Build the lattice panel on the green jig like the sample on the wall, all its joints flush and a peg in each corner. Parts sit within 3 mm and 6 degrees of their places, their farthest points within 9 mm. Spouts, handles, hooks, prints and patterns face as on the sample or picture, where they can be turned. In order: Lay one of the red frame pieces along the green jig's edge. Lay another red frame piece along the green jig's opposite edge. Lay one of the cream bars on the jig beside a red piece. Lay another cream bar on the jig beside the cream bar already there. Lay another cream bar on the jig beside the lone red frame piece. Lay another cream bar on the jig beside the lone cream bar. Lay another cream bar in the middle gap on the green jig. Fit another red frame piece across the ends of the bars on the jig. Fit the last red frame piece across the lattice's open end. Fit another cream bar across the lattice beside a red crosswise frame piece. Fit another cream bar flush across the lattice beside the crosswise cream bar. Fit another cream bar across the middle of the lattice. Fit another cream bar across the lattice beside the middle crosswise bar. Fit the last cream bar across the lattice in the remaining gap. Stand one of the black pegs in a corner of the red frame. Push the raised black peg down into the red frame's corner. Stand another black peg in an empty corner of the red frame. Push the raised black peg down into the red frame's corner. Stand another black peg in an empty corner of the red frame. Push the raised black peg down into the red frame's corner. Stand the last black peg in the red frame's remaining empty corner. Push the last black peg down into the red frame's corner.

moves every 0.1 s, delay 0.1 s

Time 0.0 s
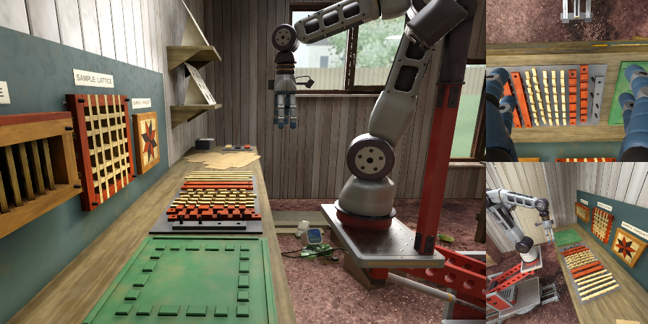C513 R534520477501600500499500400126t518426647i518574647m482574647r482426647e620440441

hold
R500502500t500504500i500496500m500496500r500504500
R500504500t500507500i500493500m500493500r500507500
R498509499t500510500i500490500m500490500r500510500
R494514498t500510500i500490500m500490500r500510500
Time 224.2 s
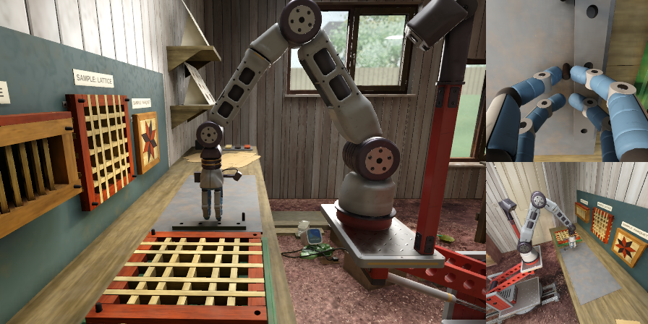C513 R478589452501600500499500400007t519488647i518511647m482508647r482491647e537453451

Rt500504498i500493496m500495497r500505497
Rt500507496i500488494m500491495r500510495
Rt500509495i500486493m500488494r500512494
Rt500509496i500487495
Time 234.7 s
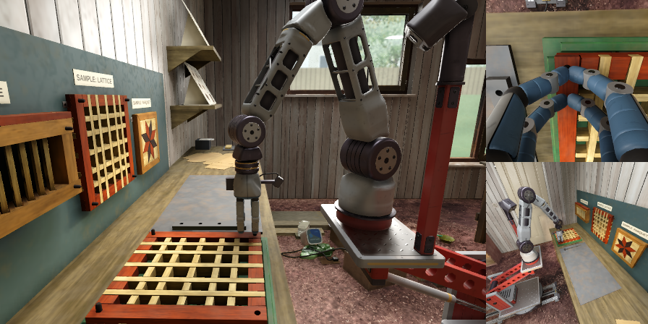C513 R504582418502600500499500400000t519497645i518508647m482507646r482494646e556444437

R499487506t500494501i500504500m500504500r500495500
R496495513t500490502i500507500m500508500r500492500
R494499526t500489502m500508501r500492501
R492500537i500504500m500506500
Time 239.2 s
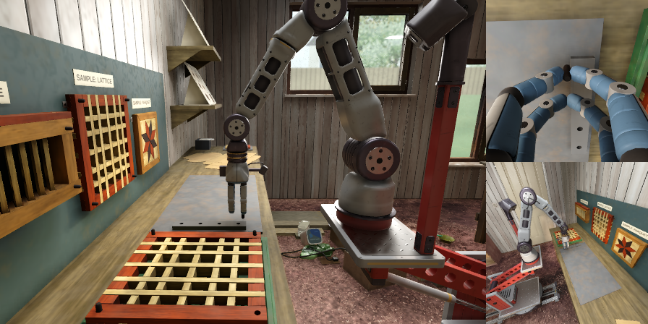C513 R497582450501600500499500400005t518490647i518511647m482506646r482493646e554444451

R503480453
R503487447i500489496
R504495444t500508497i500487495m500491496r500509496
R504498444t500509496i500486494m500490495r500510495
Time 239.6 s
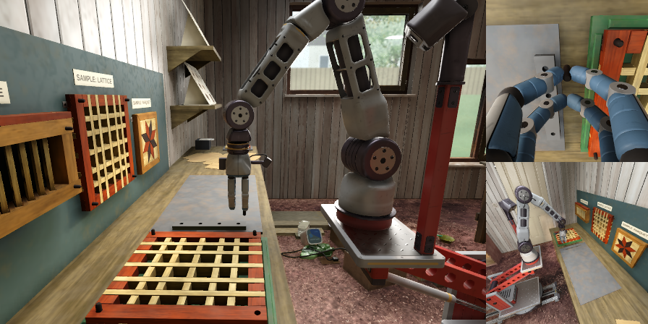C513 R498574433501600500499500400005t518490647i518511647m482506646r482494646e561442445

R503500444t500510496i500485494m500489495r500511495
R503500444
R503500444r500511495
R504500444
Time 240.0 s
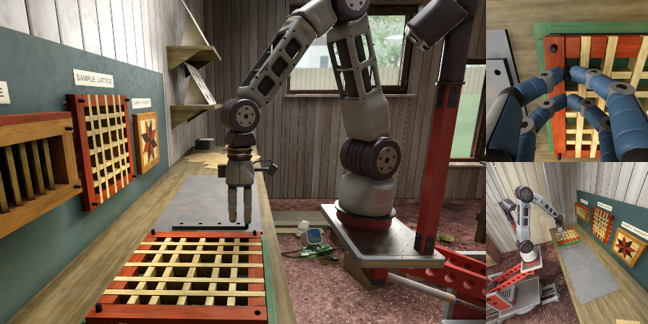C513 R499573410501600501499501400004t518490647i518510647m482505646r482494646e560443436

R504500444
R504500444
R504500445
R504500445
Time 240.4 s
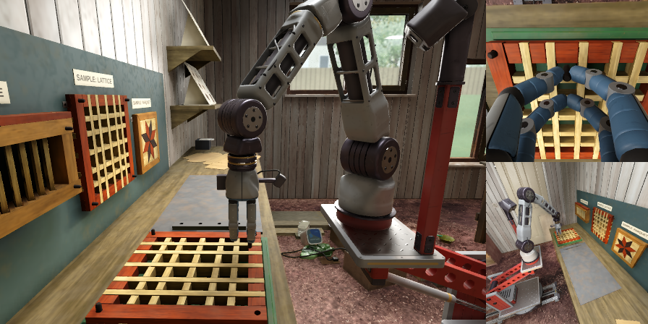C513 R500573387501600501499501400004t518490647i518510647m482505646r482494646e558446426

R503500445
R503500445
R503500450
R503501457
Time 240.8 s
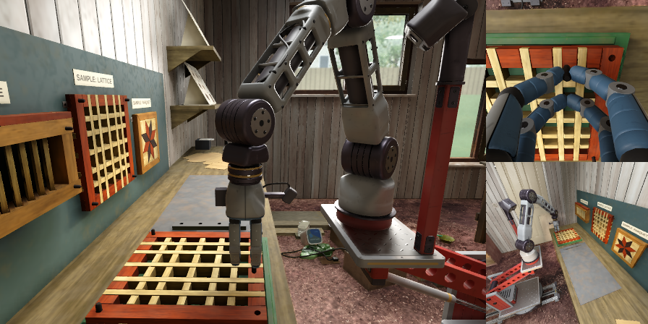C513 R501573365501600501499501400004t518490647i518510647m482505646r482494646e555451414

R502506469
R501511480
R500514491499500500500
R501513497
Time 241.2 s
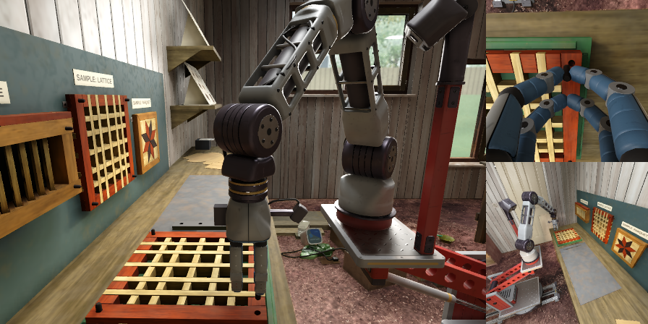C513 R502576351501600501499501400004t518490647i518510647m482505646r482494646e553455406

R500509500
hold
hold
hold
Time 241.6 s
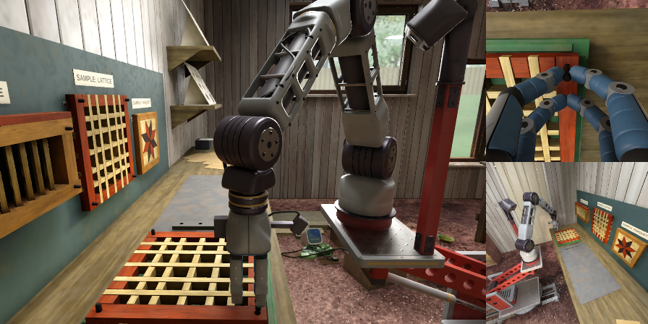C513 R502579350501600500499500400004t518490647i518510647m482505646r482494646e552457404

hold
R499501500
R499503500
R500505500
R500505500
R500504500
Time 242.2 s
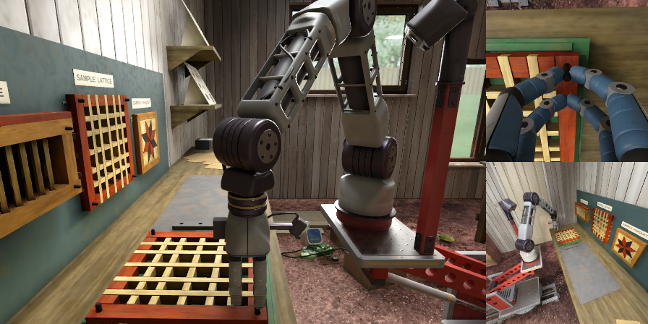C513 R502580350501600500499500400004t518490647i518510647m482505646r482494646e552457404

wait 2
Rt500505498i500493497m500494498r500506498
Rt500499500i500499500m500499500r500501500
R500501500i500501500m500501500r500499500
hold
Rt500499500i500501500m500501500r500499500
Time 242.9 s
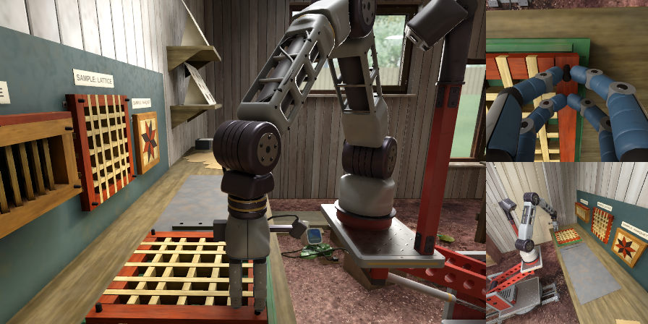C513 R502581350501600500499500400007t518489647i518512647m482507646r482492646e551458404

Rr500499500
Rt500495500i500505500m500505500r500495500
Ri500505499m500507500r500493500
Ri500503499m500507500
hold
Rm500503500r500498500
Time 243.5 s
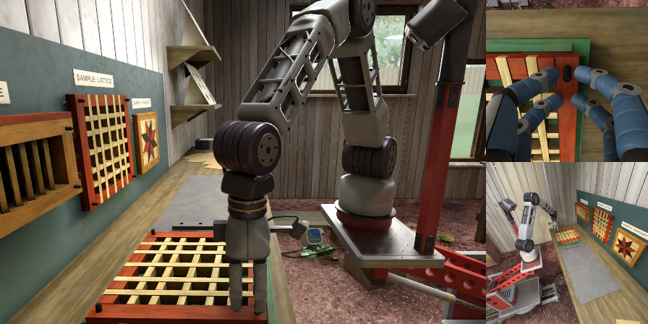C513 R502581350501600500499500400017t518484647i518516647m482513646r482486646e551458404

hold
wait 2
R500499500
hold
R500498500
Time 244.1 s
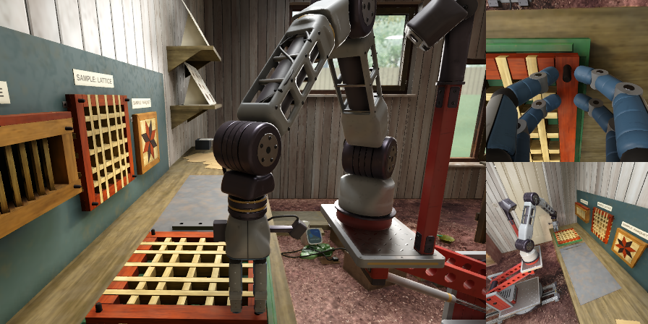C513 R502581350501600500499500400017t518484647i518516647m482516646r482485646e551458404

R500496500
R500492500
R500489500
R500488500
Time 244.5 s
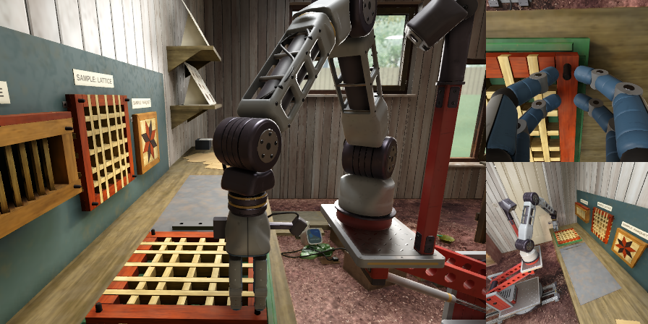C513 R502579350501600500499500400017t518484647i518516647m482516646r482485646e552457404

R500491500
hold
R500499500
hold
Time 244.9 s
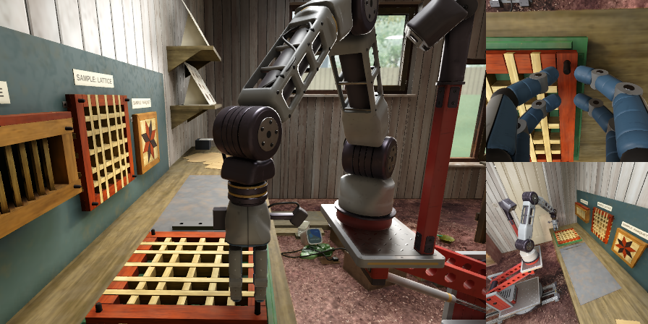C513 R502576350501600500499500400017t518484647i518516647m482516646r482485646e553456406

hold
Rt500505499i500497500m500497500r500502500
R499501499t500506499i500495500m500496500r500504500
Rt500506499
Rt500505500i500495500m500496500r500504500
R500501500t500504500i500495500m500496500r500504500
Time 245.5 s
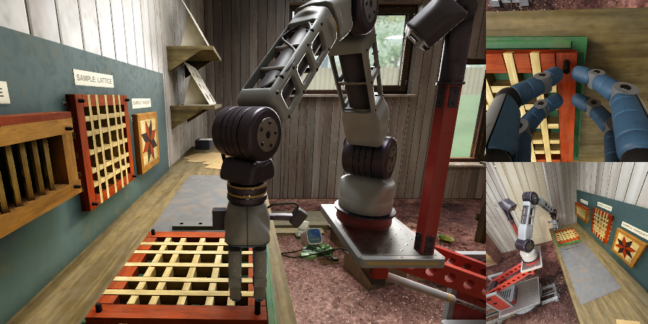C513 R502576350501600500499500400007t518489646i518513647m482513646r482487646e553456405

R500503500t500504500i500495500m500496500r500504500
R500504500t500504500i500495500m500496500r500504500
R500504500i500495500m500496500r500504500
R500505500m500496500r500504500
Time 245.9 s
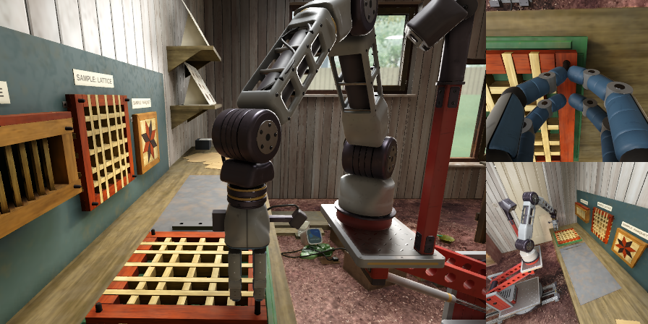C513 R502577350501600500499500400000t518493646i518508647m482509646r482491646e553456405

R501507501t500506497i500490495m500492496r500508496
R501509501i500490495m500492496
R501510501501500500500t500506498i500489495m500492496r500508496
R500511500
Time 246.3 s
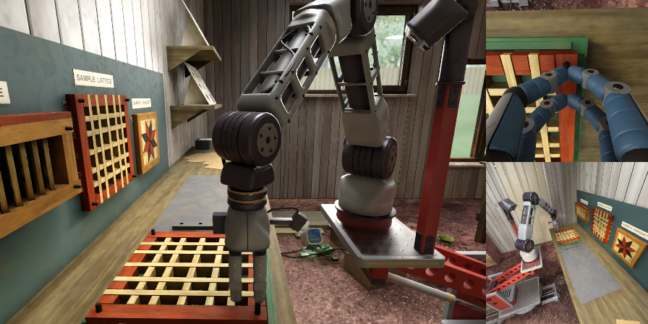C513 R502578350501600500499500400000t518495646i518508647m482506646r482494646e552457405

R500512500
R500512501
hold
hold
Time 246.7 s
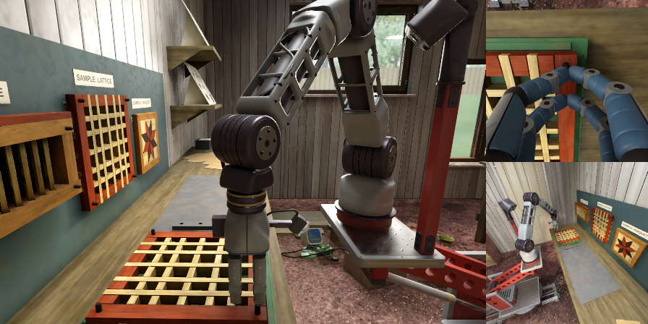C513 R502579350502600500499500400000t518497645i518508647m482506646r482494646e552457404

R500512502
R500513503
R500514504
R500516503
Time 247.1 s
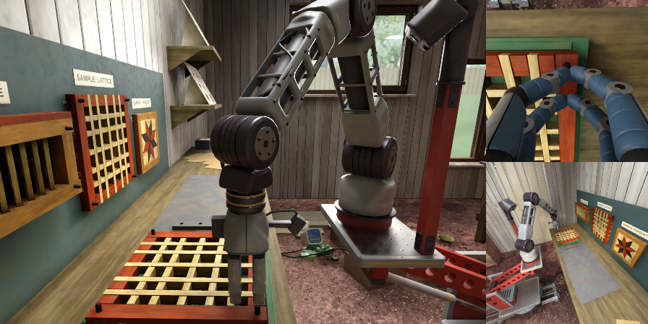C513 R502579350502600500499500400000t518498645i518510647m482506646r482494646e551457404

R500517502
R501518501
hold
hold
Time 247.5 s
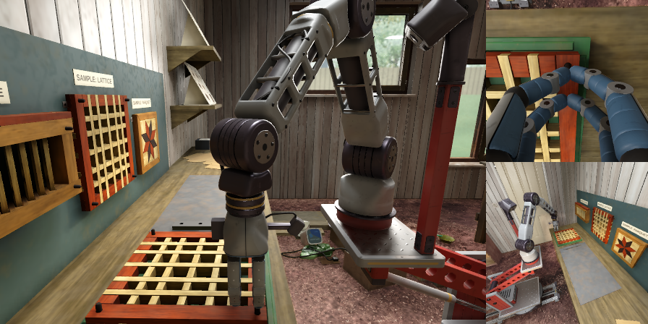C513 R501580350502600500499500400000t518498645i518510647m482506646r482494646e551458404

hold
R500514502
R500516502
R500518502
R501518502
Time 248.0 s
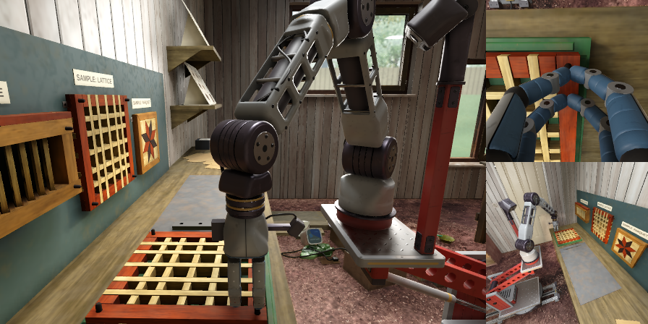C513 R501581351502600500499500400000t518498644i518510647m482506646r482494646e551458404

R501518502
R501519501
R500519501
R500519501
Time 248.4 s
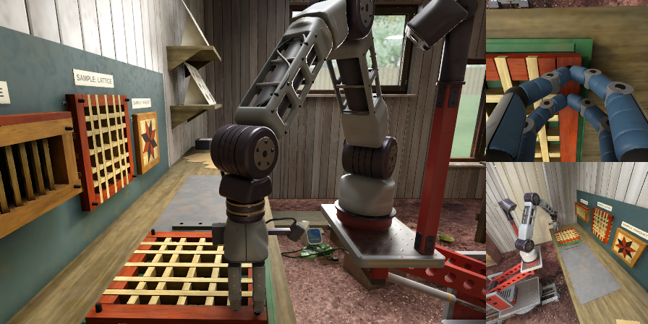C513 R502583351502600500500500400000t518498644i518510647m482506646r482494646e550459403

hold
hold
R500507501
R500498502
R500489502
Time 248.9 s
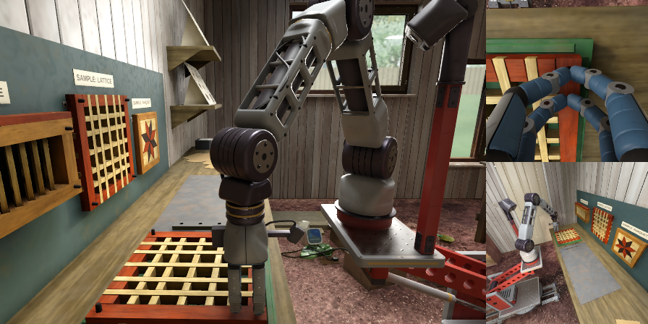C513 R502584351503600500500500400000t518498645i518510647m482506646r482494646e550459403

R500483502
R496486504t500505498i500488495m500492497r500508497
R491494509t500506497i500486494m500491496r500509496
R482499519t500507496i500485493m500489495r500511495
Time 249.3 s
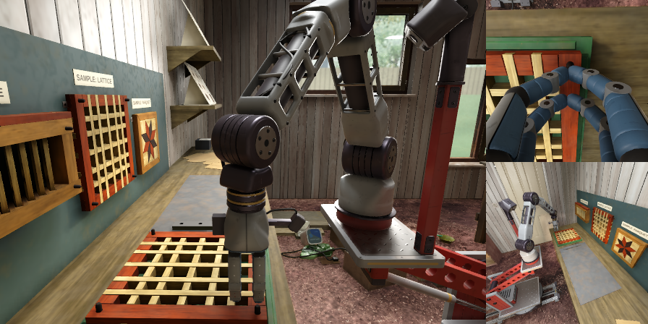C513 R501579352501600500499500400000t518496646i518508647m482506646r482494646e552457405

R474500527t500508496i500484492m500488494r500512494
R465500535t500509496i500483492m500487494r500513494
R461500539t500509495i500482491m500486493r500514493
R459500542t500503499i500491496m500495498r500506498
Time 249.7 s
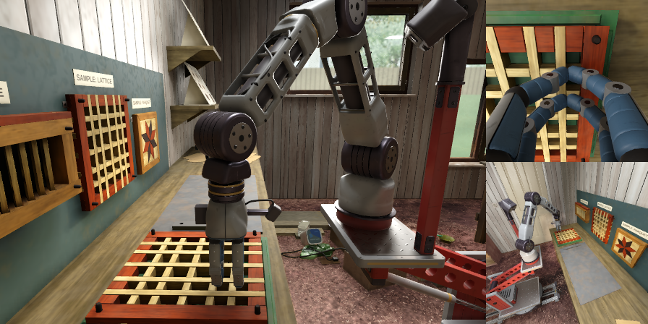C513 R493578360501600500499500400000t518497646i518507647m482506646r482494646e547456410

R460501543t500501499i500493497m500497499r500503499
R460500543i500494497
R459500542m500497498r500503498
R459500542t500502499
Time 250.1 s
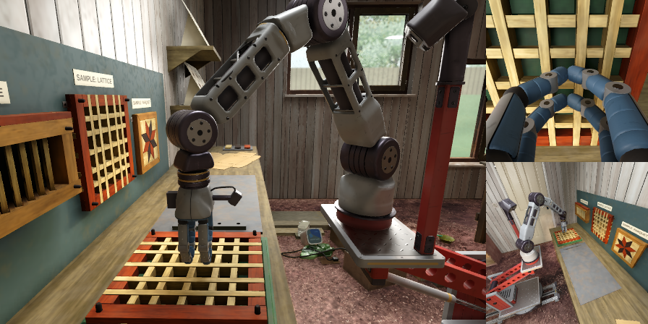C513 R475578379502600500499500400000t518495646i518507647m482506646r482494646e540458418

R459500542
R460500542
R460501542m500497499
R460500542t500502499
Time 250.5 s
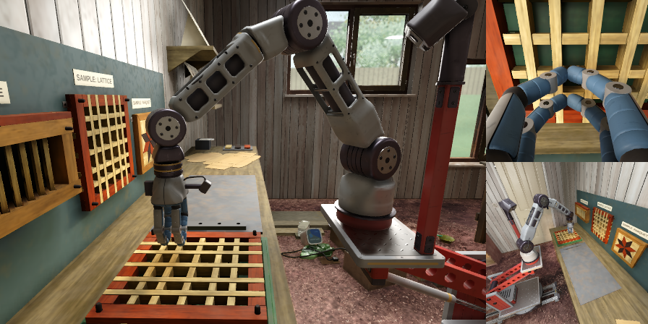C513 R459578396502600500499500400000t518495646i518507647m482506646r482494646e531461425

R460500541r500503499
R464500538500500500500i500495498
R469500532
R477500523t500502499
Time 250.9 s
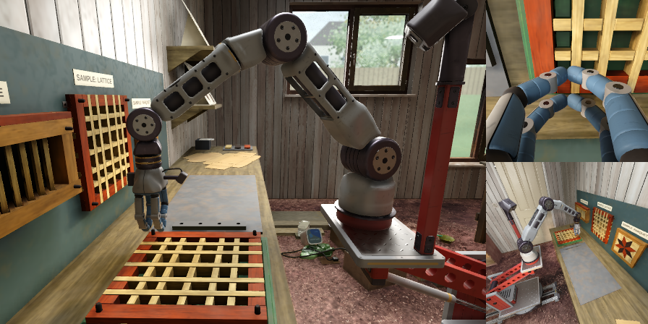C513 R445578411502600500499500400000t518495646i518507647m482507646r482493646e522467432

R486501514
R493504507
R498507502t500501499
R500507500
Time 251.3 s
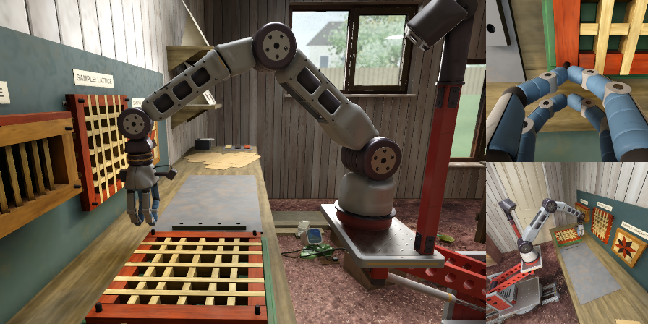C513 R437579420502600500499500400000t518495646i518507647m482507646r482493646e518471436

hold
Rr500504499
Rm500496499
hold
R499501500500500501500
R499503499
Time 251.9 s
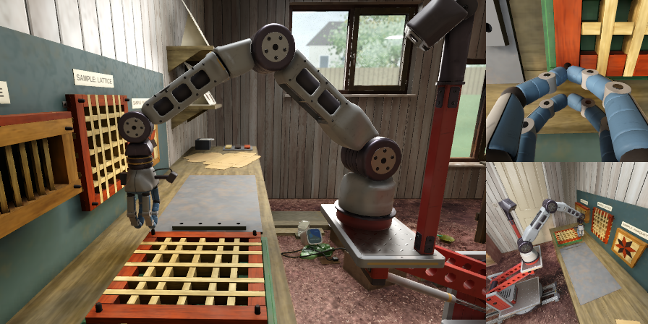C513 R437581420502600500499500400000t518494646i518507647m482507646r482494646e517471435

R499505499
R500507499
R500507500
R500507500
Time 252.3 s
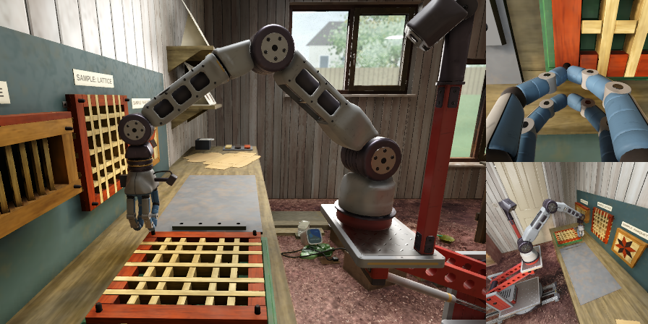C513 R436582420501600500499500400000t518494646i518507647m482507646r482494646e517472435

R500508500t500505498i500492496m500493497r500507497
R500510500i500491496
R500512500t500505499
R500515500m500493497r500507497
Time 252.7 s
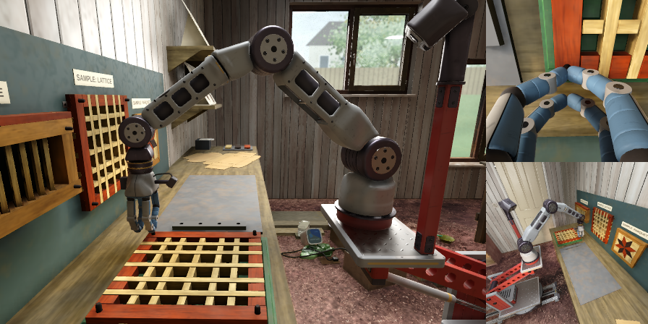C513 R436584420501600500499500400000t518495644i518507647m482506646r482494646e516472435

R501517500
R501519499i500489496
Rt500503500i500489496
Rt500505500i500488496
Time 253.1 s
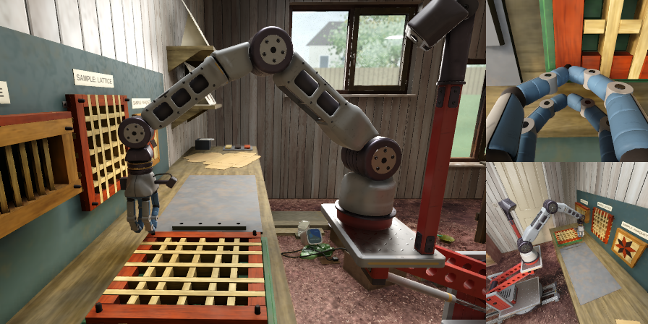C513 R436584420501600500500500400000t518496644i518508646m482506646r482494646e516473435

hold
hold
R501508499t500502501i500491497m500495498r500505498
R501499499t500491502i500502499m500506499r500494499
R501493499t500480502i500515500m500518500r500482500
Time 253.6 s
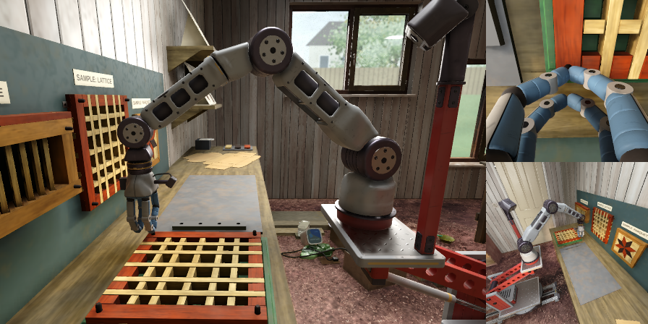C513 R436584420502600500500500400000t518496644i518508647m482506646r482494646e516473435

R501487500t500478502i500520500m500521501r500479501
R500474500t500484500
R500464500t500493500
R500459500
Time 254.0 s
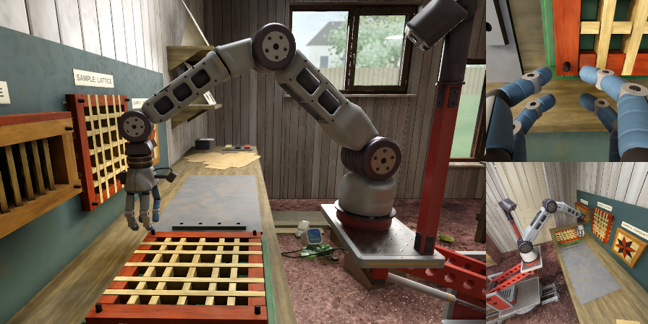C513 R437580420501600500500500400030t518476647i518522647m482523646r482477646e518470435

R500461500
R500470500
R500480500
R500492500
